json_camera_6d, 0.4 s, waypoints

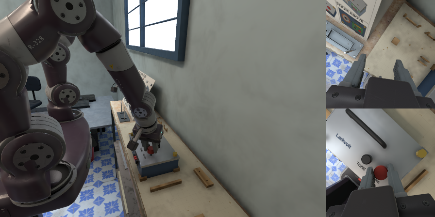R -47 152 623, 5 73 68, 96 14 -22, 29. L -181 -39 943, 17 80 57, 72 29 -63, 60. Base. Camera 1336, 5 -93 -38
{"right": {"position": [-0.047, 0.152, 0.623], "rotation": [0.261, -0.664, 0.701, 0.964, 0.142, -0.224], "gripper": 0.029}, "left": {"position": [-0.181, -0.039, 0.943], "rotation": [0.669, -0.522, 0.530, 0.723, 0.291, -0.627], "gripper": 0.060}, "base": [0.000, 0.000, 0.000]}

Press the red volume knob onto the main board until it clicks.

{"right": {"position": [-0.048, 0.167, 0.629], "rotation": [0.264, -0.657, 0.707, 0.964, 0.146, -0.223], "gripper": 0.001}, "left": {"position": [-0.180, -0.039, 0.943], "rotation": [0.669, -0.520, 0.531, 0.723, 0.291, -0.626], "gripper": 0.060}, "base": [0.000, 0.000, 0.000]}
